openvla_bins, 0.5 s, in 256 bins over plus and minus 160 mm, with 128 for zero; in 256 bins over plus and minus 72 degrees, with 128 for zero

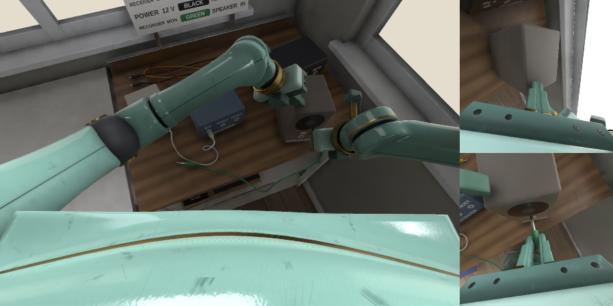R 235 -32 565, -4 0 100, 99 -9 4, 13. L 179 -130 544, 70 22 68, 71 -11 -70, 0. Base. Head 0 66. Camera 1409, 0 -41 -91

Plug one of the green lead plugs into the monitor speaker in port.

126 139 154 128 128 129 0 128 128 128 128 128 128 1 128 128 128 128 128
